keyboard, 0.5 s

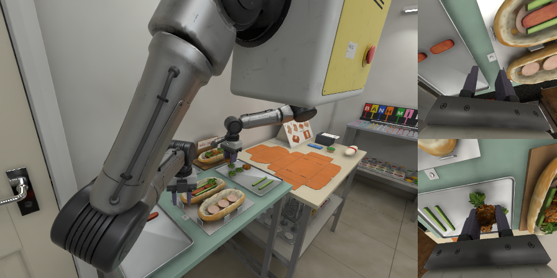R 122 429 868, 0 100 0, -67 0 74, 31. L -74 427 547, 0 100 0, 99 0 17, 35. Camera 514, 1 35 94, 100 -4 0

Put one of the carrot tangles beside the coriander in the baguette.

R> a47 f1 s70 x3 L> a81 f1 s29 e21 x6
